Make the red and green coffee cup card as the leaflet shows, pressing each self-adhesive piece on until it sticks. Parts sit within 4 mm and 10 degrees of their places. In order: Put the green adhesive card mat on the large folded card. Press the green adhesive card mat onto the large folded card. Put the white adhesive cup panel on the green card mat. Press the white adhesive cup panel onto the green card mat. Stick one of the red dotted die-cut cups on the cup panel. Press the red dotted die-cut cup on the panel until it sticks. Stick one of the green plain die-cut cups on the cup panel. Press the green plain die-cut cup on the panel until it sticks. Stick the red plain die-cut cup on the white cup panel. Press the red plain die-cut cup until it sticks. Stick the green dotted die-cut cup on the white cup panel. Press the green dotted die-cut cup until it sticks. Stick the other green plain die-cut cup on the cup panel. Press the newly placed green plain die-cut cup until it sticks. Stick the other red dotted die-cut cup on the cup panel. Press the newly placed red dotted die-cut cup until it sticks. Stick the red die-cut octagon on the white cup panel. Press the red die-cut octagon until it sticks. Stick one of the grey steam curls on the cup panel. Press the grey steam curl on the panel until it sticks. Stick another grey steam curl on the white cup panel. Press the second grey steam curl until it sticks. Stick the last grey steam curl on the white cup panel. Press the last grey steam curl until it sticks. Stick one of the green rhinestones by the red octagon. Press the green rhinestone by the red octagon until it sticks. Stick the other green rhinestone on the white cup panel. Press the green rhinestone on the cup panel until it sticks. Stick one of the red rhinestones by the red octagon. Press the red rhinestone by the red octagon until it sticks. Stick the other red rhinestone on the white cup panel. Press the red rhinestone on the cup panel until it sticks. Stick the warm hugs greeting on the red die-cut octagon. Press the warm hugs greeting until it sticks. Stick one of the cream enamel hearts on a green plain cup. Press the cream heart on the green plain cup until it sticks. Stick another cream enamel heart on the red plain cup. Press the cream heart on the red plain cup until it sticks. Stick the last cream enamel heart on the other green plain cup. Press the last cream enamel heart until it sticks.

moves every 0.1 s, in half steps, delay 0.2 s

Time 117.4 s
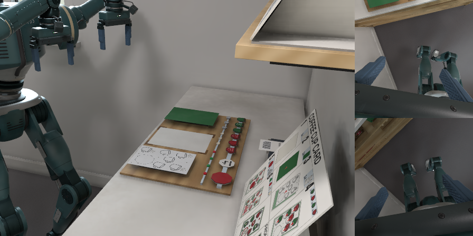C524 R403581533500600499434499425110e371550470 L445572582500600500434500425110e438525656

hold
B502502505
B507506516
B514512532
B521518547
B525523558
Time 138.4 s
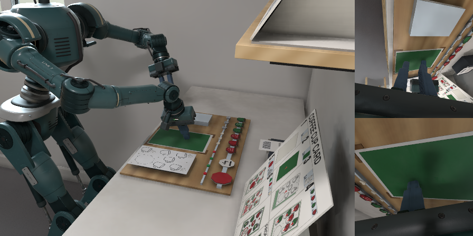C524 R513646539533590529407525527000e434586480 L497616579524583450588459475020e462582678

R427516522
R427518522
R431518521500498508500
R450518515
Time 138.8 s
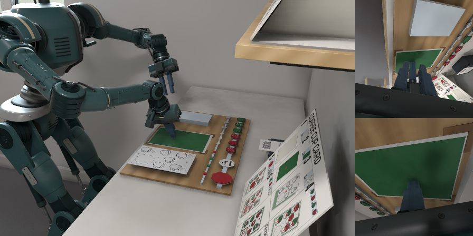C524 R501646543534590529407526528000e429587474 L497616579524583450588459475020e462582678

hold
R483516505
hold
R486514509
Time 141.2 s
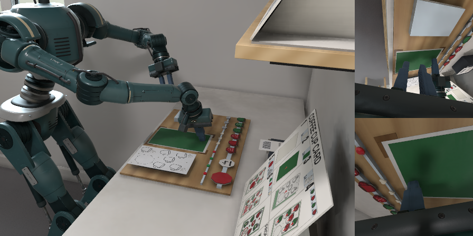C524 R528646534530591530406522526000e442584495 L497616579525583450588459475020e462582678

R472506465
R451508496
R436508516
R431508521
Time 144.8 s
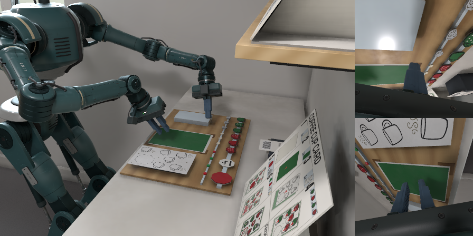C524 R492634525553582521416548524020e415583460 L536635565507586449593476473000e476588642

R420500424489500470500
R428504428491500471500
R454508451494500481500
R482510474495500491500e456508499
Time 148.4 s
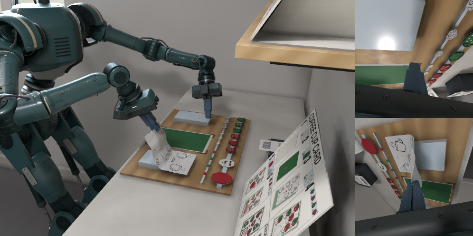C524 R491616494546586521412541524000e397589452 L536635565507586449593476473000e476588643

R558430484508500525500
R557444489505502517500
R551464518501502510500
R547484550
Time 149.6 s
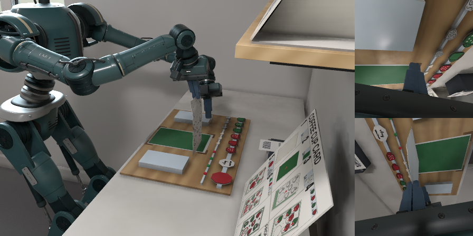C524 R520600519525593526405518527000e439572482 L536635565507586449593476473000e476588643

R458528519e477538480
R459528517
R469528516
R483524514
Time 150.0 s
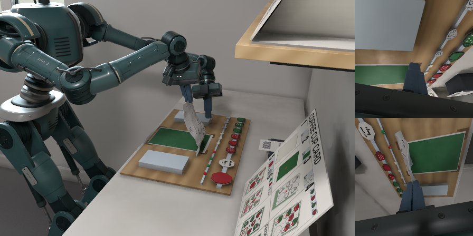C524 R513606525525593526405518527000e437578480 L536635565507586449593476473000e476587643

R499514523
R507506531
R510500524
R505498511
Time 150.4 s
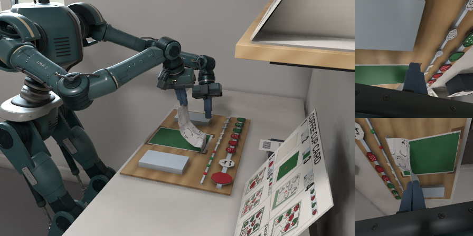C524 R511610530525593526405518527000e435582479 L536635565507586449593476473000e476587642

R501500504
hold
R500500500
hold
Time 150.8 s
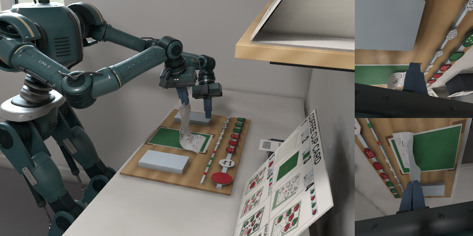C524 R512610532525593526405518527000e437582482 L536635565507586449593476473000e476587642

R501500502
R509500516
R516498531
R514498525
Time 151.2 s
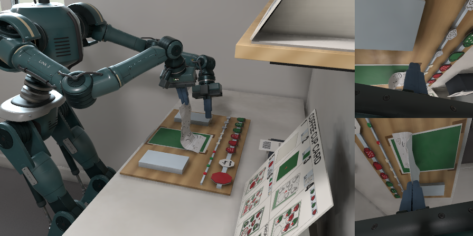C524 R512610533525593526405518527000e437582482 L536635565507586449593476473000e476587642

R507500510
R501500504
hold
hold
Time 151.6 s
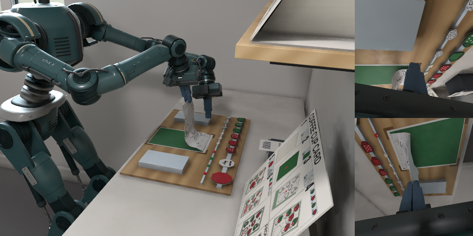C524 R515610537525593526405518527000e439580486 L536635565507586449593476473000e476587642

hold
R493500490
R486500483
R491500497
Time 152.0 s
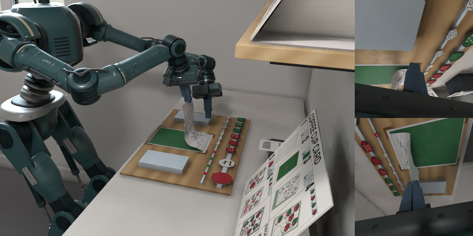C524 R514610537525593526405518527000e439580486 L536635565507586449593476473000e476587642

R502500512
R505500515
R502500508
hold
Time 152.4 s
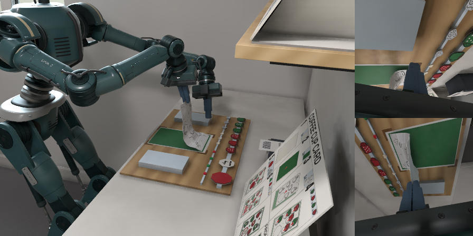C524 R513610537525593526405518527000e438581485 L536635565507586449593476473000e476587642

R501500502
hold
hold
R498500488
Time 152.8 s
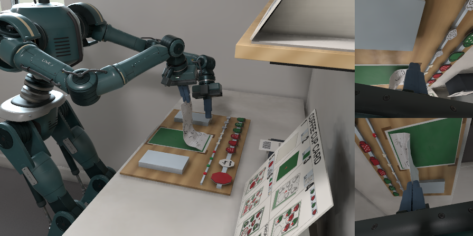C524 R513610538525593526405518527000e439581485 L536635565507586449593476473000e476587642

R498500480
R500500492
R504500511
R505500515
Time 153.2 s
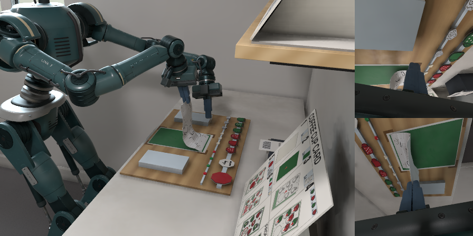C524 R513610535525593526405518527000e438581484 L536635565507586449593476473000e476587642

R502500508
R501500502
hold
hold
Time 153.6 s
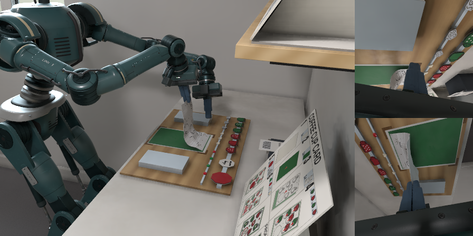C524 R514610537525593526405518527000e439581486 L536635565507586449593476473000e476587642

R498508501
R496516501
R494518502
R492514502501500498500
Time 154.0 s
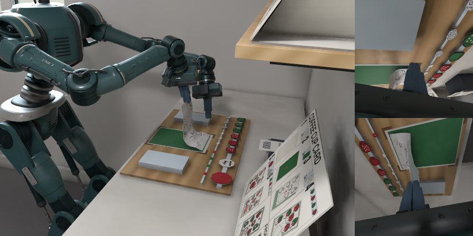C524 R513611538525593526405518527000e439581486 L536635565507586449593476473000e476587642

R490512503
R492510502
R496506501
R498504501
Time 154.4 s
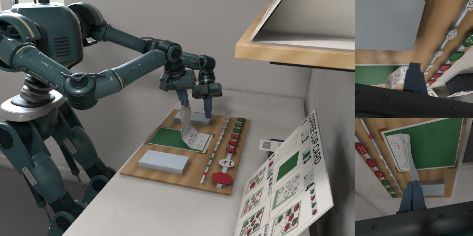C524 R512614538526593527406519527000e437583484 L536635565507586449593476473000e476587642

R498502501
hold
hold
R489512504498500492500
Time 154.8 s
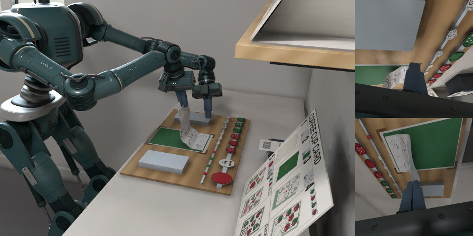C524 R511615538526593527406519527000e437584484 L536635565507586449593476473000e476587642

R477524507493500483500
R465534509492500475500e465542473
R461540510491500471500
R461544510491500469500
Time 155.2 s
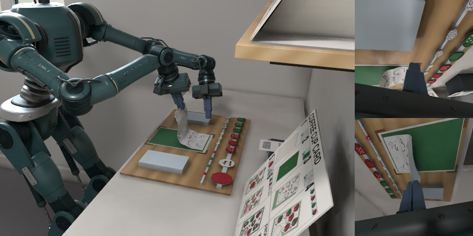C524 R508618539534591524408528526000e434587482 L536635565507586449593476473000e476587642

R467538508491500471500
R479524506494498481500
R492510502
hold
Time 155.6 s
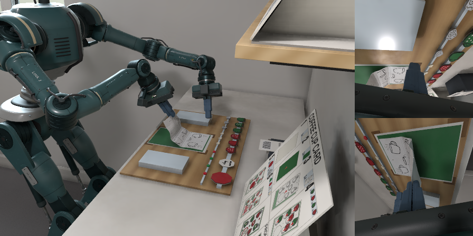C524 R500627542553583519416549523000e425596476 L536635565507586449593476473000e476588643

hold
hold
R500498500500500500520
R498502501499500498500
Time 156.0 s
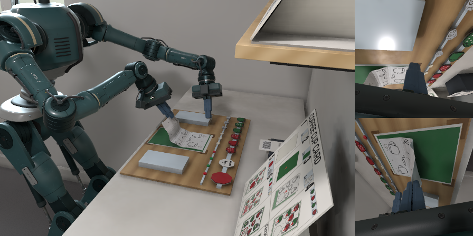C524 R500627542554582519416550523000e423597475 L536635565507586449593476473000e476588643

R488516502497500490500
R476532505495500483500
R471540509495500483500
R473542508497500484500
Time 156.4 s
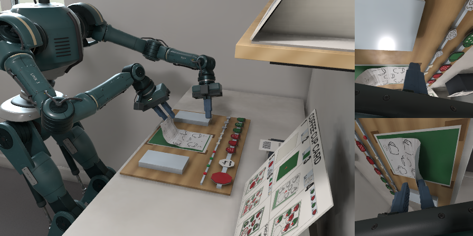C524 R498629542558580517419554522020e422598474 L536635565507586449593476473000e476588643

R479540506499500490500
R483538505498500494500 L499500496
R487530504 L495502476
R489524504 L489504451504498499500
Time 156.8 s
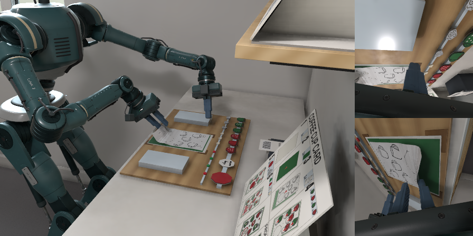C524 R493638544566574516425563521020e415605473 L536635565507586449593476473000e476588643

R490516503 L482506428506498498500
R489508504 L478508415508498498500
R483500505 L478512408508498498500
R476498505 L479518410507498496500
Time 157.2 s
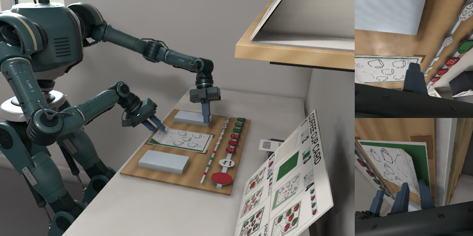C524 R490642545566573515425563520020e413607474 L533636553508587451593477473000e477587636

R468490504 L482522428505498496500
R461476502 L487524450504498499500
R467458487502500506500 L494522475
R479446467505498511500 L498518492
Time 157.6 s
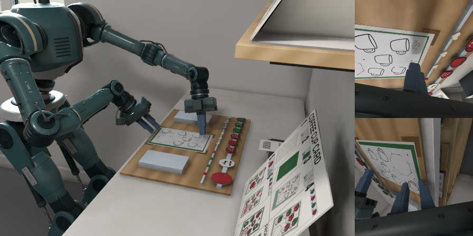C524 R484641546566573516425563520020e411608473 L529640535510589456593476473000e477587619

R490442447509498514500 L501512502
R492446433509498514500 L500508500
R492452427509498514500 L500506500
R494458425509498514500 L499506498
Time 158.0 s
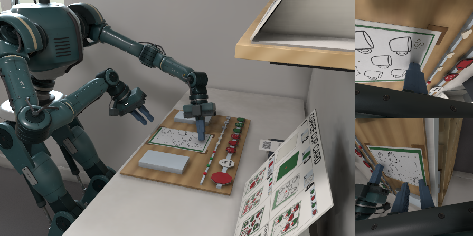C524 R479629537560578520420556522020e408602465 L528644533510589457593477473000e476588615

R495462422509498514500
R493466423509498514500 L500504500
R492476433506500513500
R493486450505500509500
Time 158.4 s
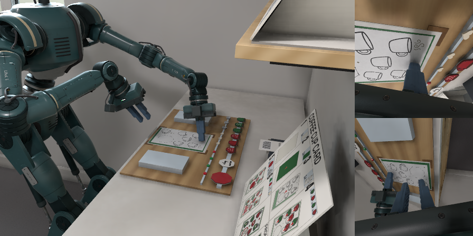C524 R478620520551582525415546524020e400591454 L528644533510589456593476473000e476588615

R498494471
R498498488501500502500
hold
hold
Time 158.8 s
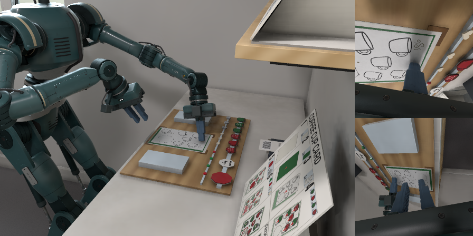C524 R476617511547584528412540525020e393585450 L528644533510589456593476473000e476588615

hold
L485506500
L462508499
L442510503
L434512510
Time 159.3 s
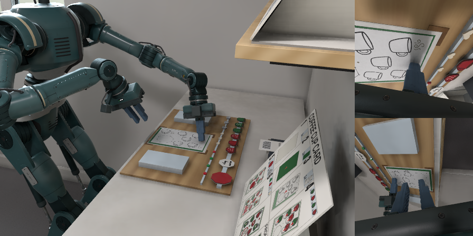C524 R476617511546584528412540526020e393585450 L528644533511589456593476473000e476588616

L435514514
L436514517
L434514518
L434516518
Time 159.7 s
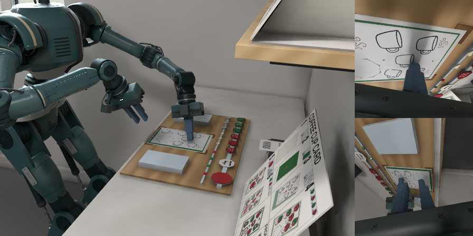C524 R476617511546584528412540526020e393585450 L518644534512589456593475474000e476591625

L432516519
L432516519
L432516519
L431516519
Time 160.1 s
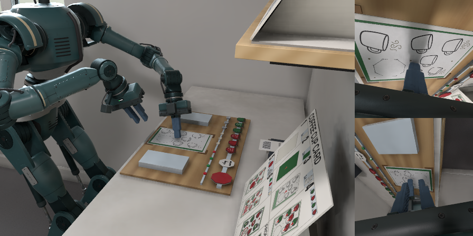C524 R476618511546584528412540526020e393585450 L505644538513589456593474474000e475593634

L442516516
hold
L483514505
hold
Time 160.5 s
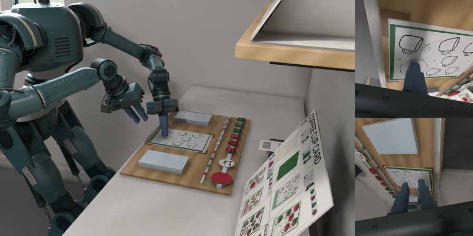C524 R476618511546584528412540526020e393585450 L494644541512589456593474474000e473595639

hold
L485510492
L481508472
L475506453
L477506444
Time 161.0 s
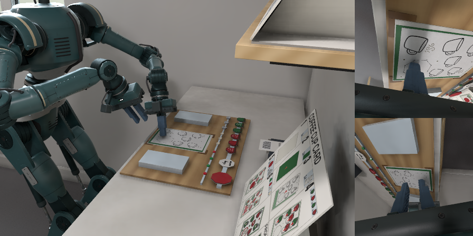C524 R476617511546584528412540525020e393585450 L493644541512589457593475474000e473595639

L498506453
L529504466
L556504477
L566504484
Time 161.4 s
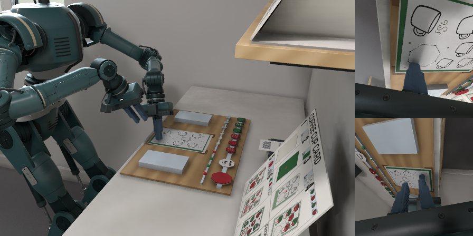C524 R476617511546584528412540525020e393585450 L490644532510590457593477473000e474595630

L567504486
L567504486
L567504486
L565504486
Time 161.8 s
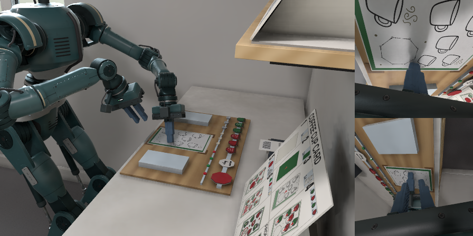C524 R476617511546584528412540526020e393585450 L502644528509590457594477473000e475593623

L565502486
L567504486
L559504501
L542504529
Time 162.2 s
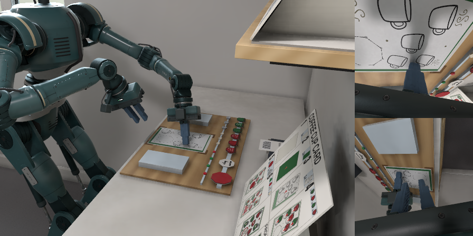C524 R476617511546584528412540526020e393585450 L514644525509590457594477473000e475590614

L537504552
L533504561
L531506560
L531506560
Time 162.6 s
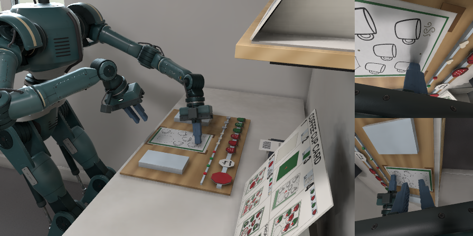C524 R476617511546584528412540526020e393585450 L525644528510589456593477473000e475588613

L514506552
L478508536
L448508522
L437506519
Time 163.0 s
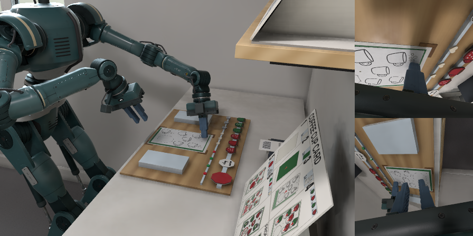C524 R476617511546584528412540526020e393585450 L531644541510589456593476473000e477588621

L434506516
L434506516
L434508516
L434508516
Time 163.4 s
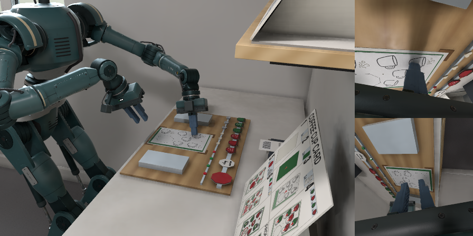C524 R476618511546584528412540525020e393585450 L521644545512589456593475474000e476591634

L432508517
L432508517
L432506517
L432506517
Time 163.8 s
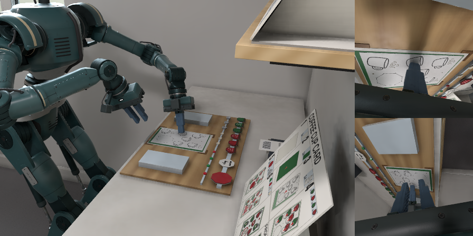C524 R476618511546584528412540526020e393585450 L508644549512589456593474474000e474593643

L445506513
L468506506
hold
hold
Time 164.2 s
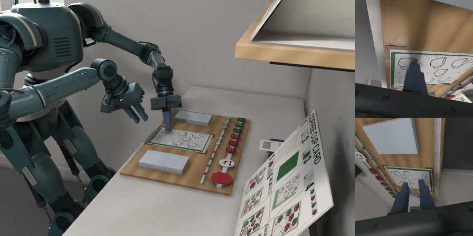C524 R476617511546584528412540526020e393585450 L497644552512589457593475474000e472594649

hold
R490486495493486504525 L498494494
R476472489486470509500 L507486483
R459464481478456511500 L530482462
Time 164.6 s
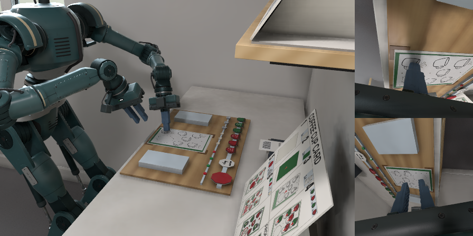C524 R476618511546584528412540526020e393585450 L496644552511589457593475474000e472594649

R447464477475446514500 L552488444
R441464472473444515500 L558498438
R439466473471444515500 L554508444
R437466473471442515500 L534514462
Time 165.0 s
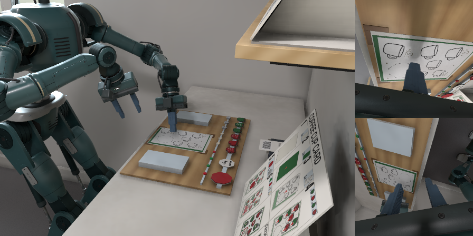C524 R467609506528592526406532486045e394579448 L504641543510590457593477473000e475592640

R439468471471442515500 L516516483
R437470471471442515500 L505512494
R439472473471444515500e500466494 L502502499
R451478475477456513500e496462493 L500484500
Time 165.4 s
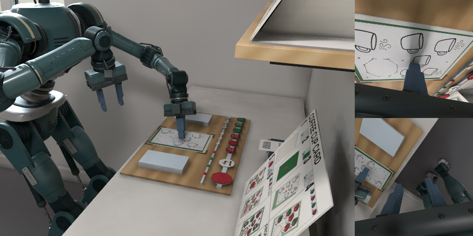C524 R453602500509599514420515442045e395573447 L510644537510590457593477473000e476592629

R465484481484468509500e494468495 L501464504500500500540
R481492491491484505500e500482500 L508456519502496501540
R493498498 L515460541507494502540
L524468570512492505533
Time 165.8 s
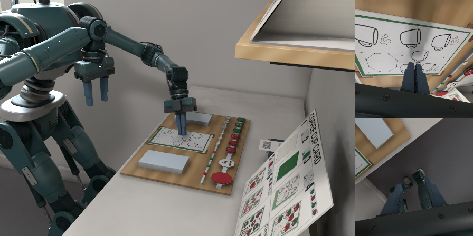C524 R444597496499600500440499420045e394566446 L511639537510590457594477473007e476590629

L530472591514490506500
L533478601517488507500
L534484603517488507500
L534488603515490508500
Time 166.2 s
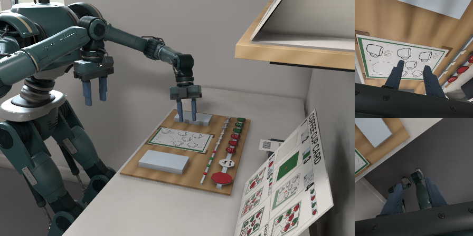C524 R443597496498600499440498420045e394565446 L516632554509594466596482478043e478585638

L534490603515490508500
L534492605517488507500
L534494605517488507500
L534496603517490507500
